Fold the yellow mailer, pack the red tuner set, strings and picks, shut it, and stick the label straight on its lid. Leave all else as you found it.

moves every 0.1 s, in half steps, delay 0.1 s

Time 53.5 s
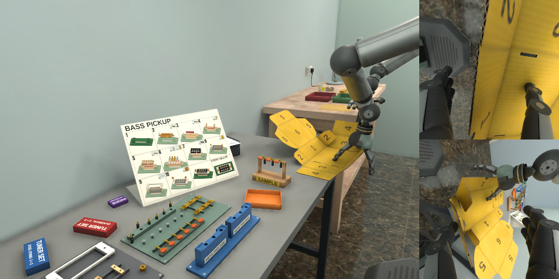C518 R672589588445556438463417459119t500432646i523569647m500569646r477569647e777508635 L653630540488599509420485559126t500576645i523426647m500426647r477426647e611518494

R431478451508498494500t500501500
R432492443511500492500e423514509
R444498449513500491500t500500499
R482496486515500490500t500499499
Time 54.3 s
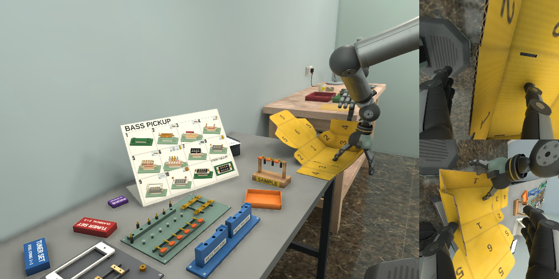C518 R659582578460575447456434440121t500430645i523569647m500569646r477569647e757506639 L653630540488599509420485559126t500576645i523426647m500426647r477426647e611518494

R511496460543440481500t500499500 L496514488487508485500
R500512441542438487500e353472480 L492502489487510485500
R495518435540438491500 L490484490488510487500t500476507
R497522438534440493500e357468452 L496448488t500480505
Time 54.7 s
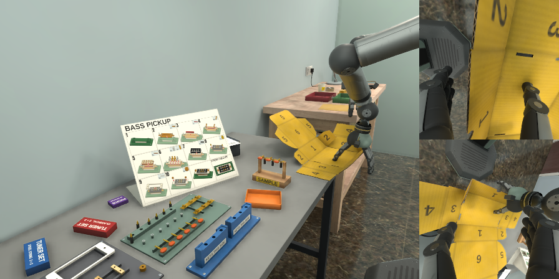C518 R663580573489592462482461410122t500429645i523569647m500569646r477569647e733499638 L652629540490599508422488562126t500571647i523426647m500426647r477426647e610516494

R500526448528438495500e373456446 L499412488493502490500t500487503
R504530465522430497500e393450444 L490394490499502491500t500509497
R507536475517426496500e410470444 L473402483503502488500t500520494e460424440
R506538484511430495500 L439424470510500476500t500521494e450424378
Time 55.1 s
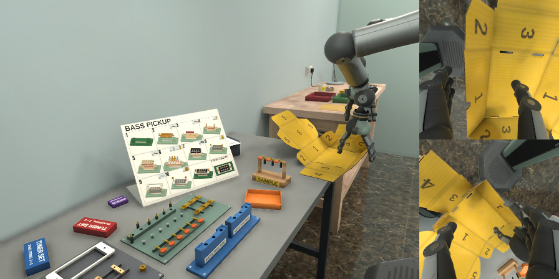C518 R664586563506598482528481406122t500429645i523569647m500569646r477569647e706490626 L650613538496600505424494565111t500554652i523426647m500426647r477426647e605506490

R505542487508436494500 L414444458516500467500t500515495
R503550488507448495500 L398460457518500463500
R503566490505462497500 L389474461521498460500
R503590498502478499500 L388492474519496462500
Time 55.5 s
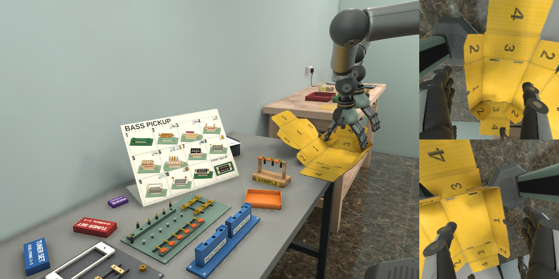C518 R665596560516599495568486428122t500429645i523569647m500569646r477569647e693491616 L633599531518597515424504565126t500574646i523426647m500426647r477426647e597493459

R504618502 L391514492516494464500
R505612504 L401532509513492466500
R505578504 L411544520511490470500
R504544502501500502500 L430552523508492477500
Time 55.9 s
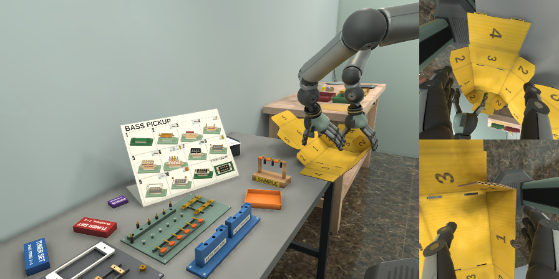C518 R665618559517598497575485435122t500429645i523569647m500569646r477569647e690505610 L610601528542586528424517562126t500575645i523426647m500426647r477426647e599497447

R508530497 L453562524506494484500
R511522495 L473564524503496490500
R514526495t500501500 L483560522503498493500
R513524498 L489544515
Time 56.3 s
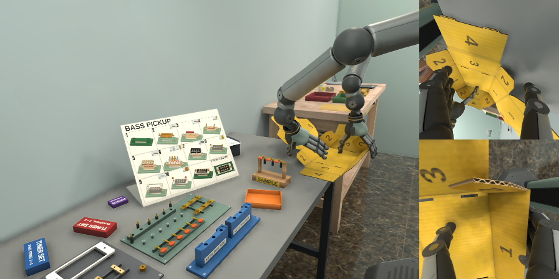C518 R665624559514599499575489435125t500426644i523569647m500569646r477569647e690509608 L598614533553578534424525560126t500575645i523426647m500426647r477426647e600508461

Rt500506502 L493522507
R506518501t500508503
Rt500509504
Rt500510504
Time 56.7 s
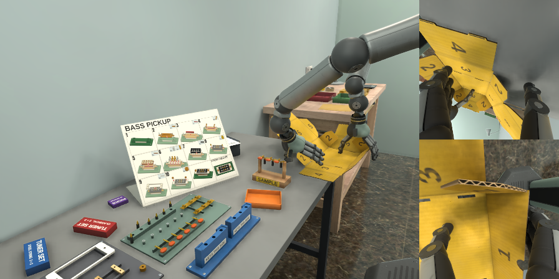C518 R666625559511599501575492435126t500424642i523569647m500569646r477569647e690510608 L597620535554577535424526560126t500575645i523426647m500426647r477426647e602512467

Rt500511504
Rt500512504 L502498503
Rt500513505 L502498506
Rt500514505
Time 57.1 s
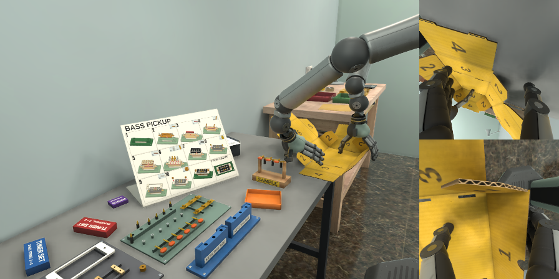C518 R666625559511599502575493434126t500425643i523569647m500569646r477569647e690510608 L597620535554577535424525560126t500575645i523426647m500426647r477426647e602512467

Rt500515505
Rt500515505
Rt500516505
L502500503500502497500
R510518500t500516505 L517502507506516488500
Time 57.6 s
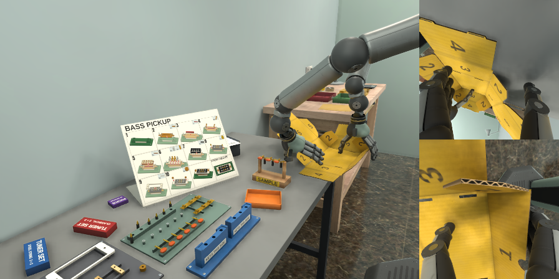C518 R666625559511599502575493434125t500426644i523569647m500569646r477569647e690510608 L597620536554577535424526560126t500575645i523426647m500426647r477426647e602512468

Rt500517505 L537502510509532479500
L544496503507528483500
Rt500518505 L544488486503516493500
L544478466496508501500
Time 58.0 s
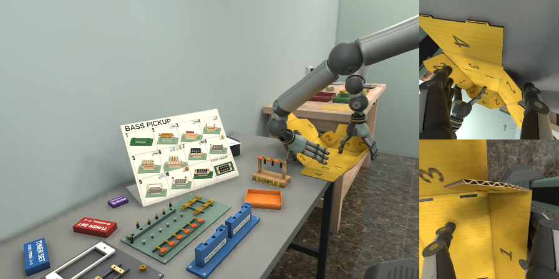C518 R665625559510599502575493435124t500428644i523569647m500569646r477569647e690510609 L604620536568568528439530574126t500575645i523426647m500426647r477426647e605515479

Rt500518504 L550470460491504504500t500499500
L559474465490504510500
L564478479492506516500t500496502e486464449
L563480506491508519500e492468481
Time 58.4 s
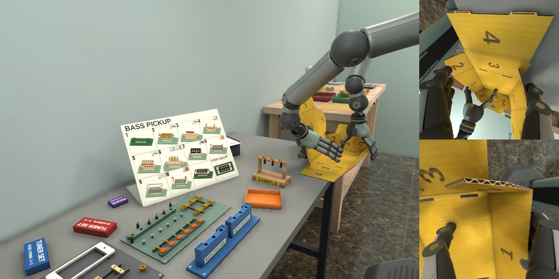C518 R665625559510599502575494434123t500428645i523569647m500569646r477569647e690510609 L614614529564574522440530574126t500577644i523426647m500426647r477426647e600508465

L559484531489508523500t500497501e496476518
Rt500518505 L550490546489506523500t500497501
L538492539489506523500
Rt500518505 L510488493495502521500
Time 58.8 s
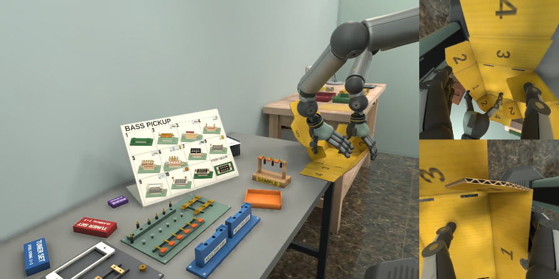C518 R665625559510599502575493434123t500428645i523569647m500569646r477569647e690509609 L625611535552584514439525575126t500575645i523426647m500426647r477426647e599502465

Rt500519505 L483484438502498520500
L477492406512492533500t500500499
L489504405520488552500t500501500
L500518438528488563500
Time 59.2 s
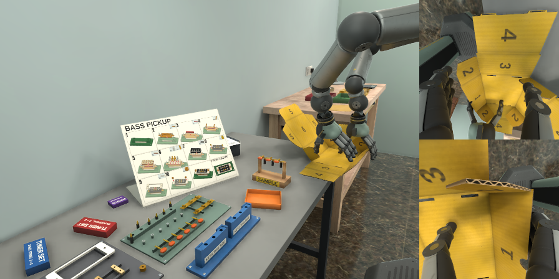C518 R665625559510599502575494435122t500429645i523569647m500569646r477569647e690509609 L623610521530593519432507573126t500574645i523426647m500426647r477426647e598497452

L508530480530488567500t500502500e523536425
L506532501529488561500e521550458
L497524512519490543500e517552476
Rt500520504 L482516520510494525500e511540495
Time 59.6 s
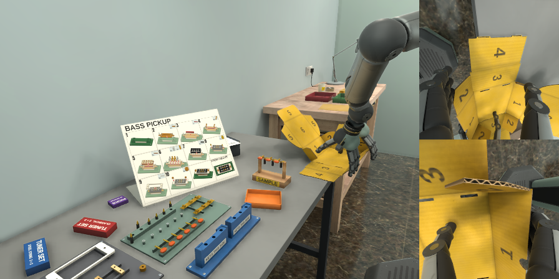C518 R665625559510599502575493434123t500428645i523569647m500569646r477569647e690510609 L623615517485591539433462564126t500576645i523426647m500426647r477426647e603503433

L469506532503496508500r500501500e498516518
L458500545499498498500
L458500555494500492500r500511505
Rt500521504 L463504558491500487500r500517508
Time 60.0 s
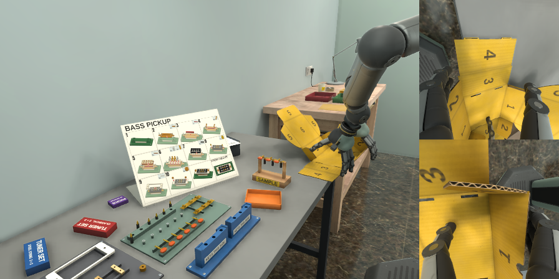C518 R665625559510599502575494434123t500428645i523569647m500569646r477569647e690510609 L617615522482590539434460563126t500576645i523426647m500426647r477413640e603507434

L474508560488500479500r500521510
L494510556483500470500r500517507
L510508549481500467500r500511504
L526506543482502471500
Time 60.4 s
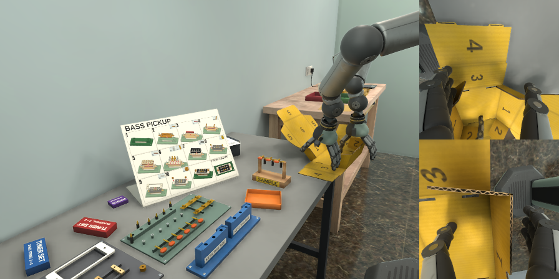C518 R665625560510599502575494434122t500430645i523569647m500569646r477569647e690509609 L613617533502596529429481568126t500576645i523426647m500426647r477431648e600505449

L538500536487508482500r500503501
L547498531493510493500r500499500
Rt500520505 L550500528493510500500r500496499
L549504527491508501500t500499500r500495498e507502561
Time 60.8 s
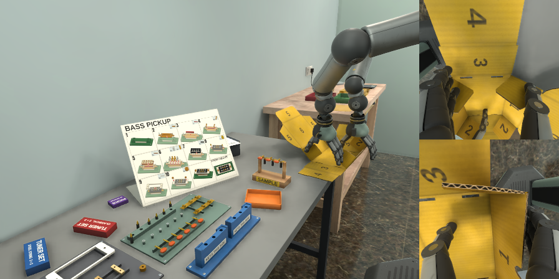C518 R665625560510599502575494434122t500430645i523569647m500569646r477569647e690509609 L621617540514597520431495572126t500577645i523426647m500426647r477435650e600507463

Rt500520505 L544510527489506505500t500498500r500494498
L532516524487504507500t500498500r500494498
L522520514490502503500r500494498
Rt500520505 L508514504493500500500
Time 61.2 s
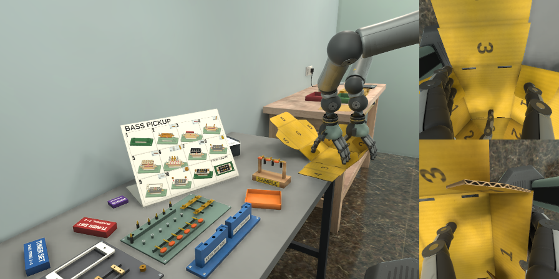C518 R665625560510599502575494434122t500429645i523569647m500569646r477569647e690509609 L629620545512599512434499575126t500575645i523426647m500426647r477428648e602508476

L497498492498500497500r500496498
L484480482504498492500
L466464466513496483500t500501500
L443458447522494472500
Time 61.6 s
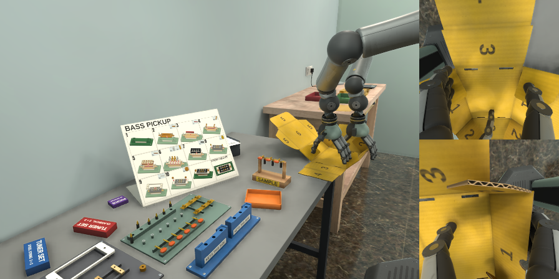C518 R665625560510599502575494435123t500429645i523569647m500569646r477569647e690509609 L627618543516598512433501575126t500574645i523426647m500426647r477425646e601508475

L426468435527494456500r500501500
L425482436528496446500
L443496457520502446500r500502501
L463504482513508449500
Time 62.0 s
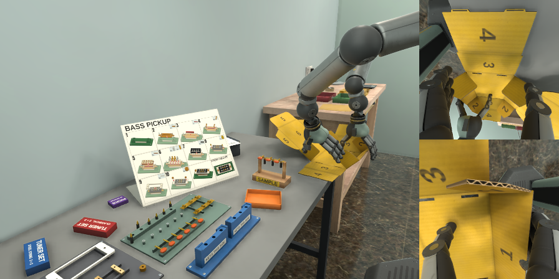C518 R665625559510599502575494434123t500429645i523569647m500569646r477569647e690509609 L612612530545584531432510573126t500576645i523426647m500426647r477425646e600505451

L477510499510510451500
L494516516506508454500e518538615
Rt500520505 L509520533506504457500e532554624
L513514532504502468500e539558600
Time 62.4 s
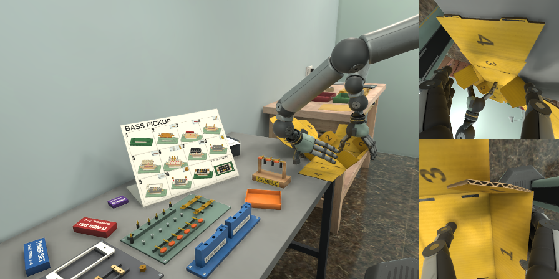C518 R665625560510599502575494434122t500429645i523569647m500569646r477569647e690509609 L609615530574560531444528578126t500576645i523426647m500426647r477426647e602513467

L510506517501502484500e526534550
L502500503499500496500e509510516
Le502504503
Rt500519505 L502498499
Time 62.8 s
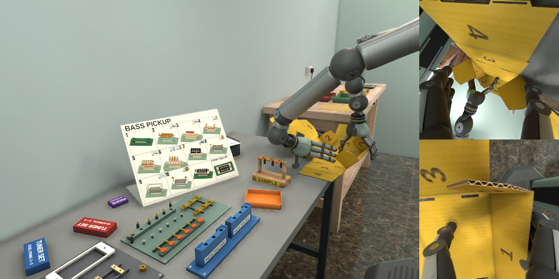C518 R665625560510599502575494435122t500429645i523569647m500569646r477569647e690509609 L611617534580551531448533579126t500576645i523426647m500426647r477426647e606520479

hold
hold
Lt500501499i500498499m500499499r500499499
Lt500508496i500492496m500492496r500492496
Lt500517489i500482490m500482490r500482490
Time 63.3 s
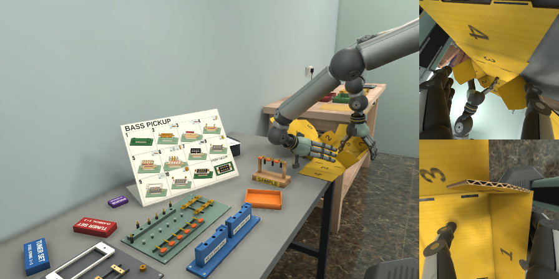C518 R665625559510599502575494434123t500429645i523569647m500569646r477569647e690509609 L611616534580551531448533579126t500576645i523426646m500426646r477426646e606520479

Lt500523483i500477486m500478486r500477486
Lt500522482i500478485m500479486r500479485
Lt500515487m500486489r500486489
hold
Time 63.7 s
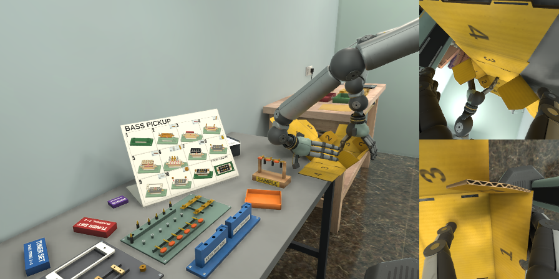C518 R665625559510599502575494434123t500429645i523569647m500569646r477569647e690509609 L611616534580551531448533579126t500597630i523402632m500403633r477403632e606520479

hold
Lr500497498
Rt500509501i500497500m500496500r500497500 L504502502502500499500t500500501i500501501m500499500r500498499
R512520496t500507500i500495500m500494500r500495500 L506508508502502496500
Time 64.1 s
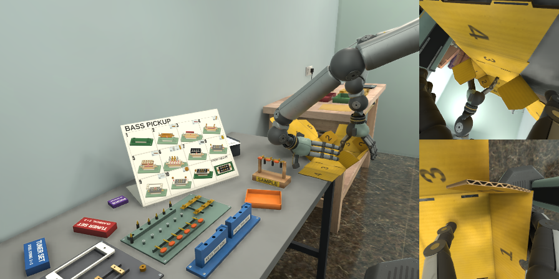C518 R665625559510599502575494434123t500429645i523569647m500569646r477569647e690509609 L610616534580551532448533579126t500602625i523398629m500400630r477399629e606520479

R509520499491498487500t500506500i500495500r500495500 L509514513504504495500t500499501
R506518501492498489500t500508501i500495500m500495500r500495500 L512516521505504494500m500501500
R502518503493500490500t500512502i500495500m500495500r500495500 L517512524504502495500
R499518506494500492500t500513502i500496500m500495500r500495500 L523506525
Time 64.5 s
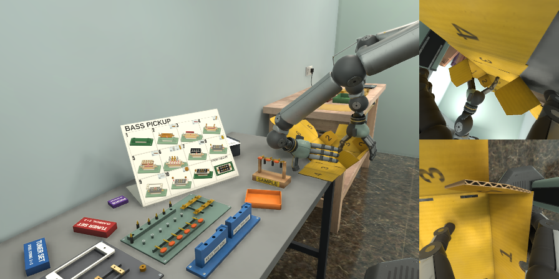C518 R665626559510599502575494435117t500427642i523562647m500562646r477563647e690510608 L612619537583546531452533581126t500601626i523399630m500399630r477398629e611525485

R500516507494498492500i500496500m500494500r500501500 L525502524
R499516508494498492500t500513502i500501500m500500501 L526500519501500502500
R496518508495500493500t500516502 L526500509503498505500
R494518509499500496500t500513503i500496501m500495501r500496501 L530500493508494511500
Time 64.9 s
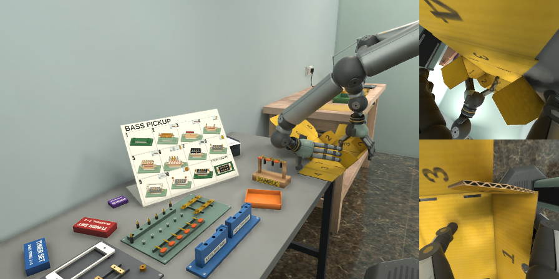C518 R664626560509600503576495435110t500433643i523562646m500561646r477564646e690510608 L618620542583546532451531582126t500601626i523399630m500400630r477398629e612526486

R494518509t500520504i500487502m500485501r500487502 L530500486513494518500
R493518510498500497500t500533503i500479502m500477502r500479503 L526500484518494522500
R493520510499500498500t500538501i500477502m500476502r500477503 L522508487520494525500
R497524510t500537500i500479501m500479501r500479502 L519522489525496529500
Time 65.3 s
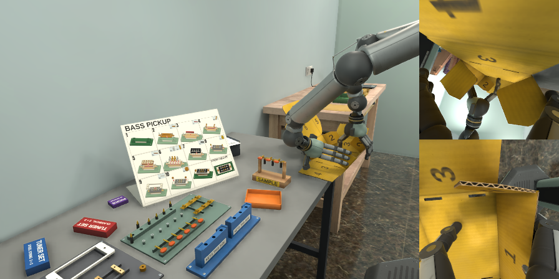C518 R662625562507600505576498435093t500442645i523554647m500553646r477556647e690509608 L623620539574553541444515581126t500603625i523399630m500400630r477398629e605522468

R501528504498500494500t500533497i500483500m500483500r500484500 L516526498524492530500i500502502m500501501r500503502
R508526501t500527496i500488499m500488499r500487499 L519518506514480527500t500497502i500501500m500502501r500501500
R513526498t500518497i500493499m500492499r500491499 L521506509506474518500t500491507i500503503m500505504r500503503
R512524499t500501500i500501500m500501500r500501500 L517500510500478507500t500482512i500507505m500509506r500507505
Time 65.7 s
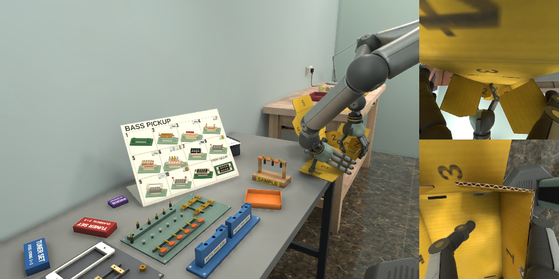C518 R661625562506600505576499435053t500468644i523539647m500538647r477540647e690509609 L626624540557561556435491575126t500602625i523400631m500402631r477400631e606524450

R512522499t500482502i500510500m500511500r500510500 L509500509497486500500t500482512i500507505m500509506e510512480
R512520499t500475502i500514500m500515500r500513500 L502500503t500476514i500510507m500511507r500510507
R510520497499500496500t500490502i500496500m500497500r500495500 L501496504t500479511i500508505m500509505r500514509
Rt500487502i500495500m500495500r500494500 L499492506498500497500t500479510i500513506m500513505r500521511
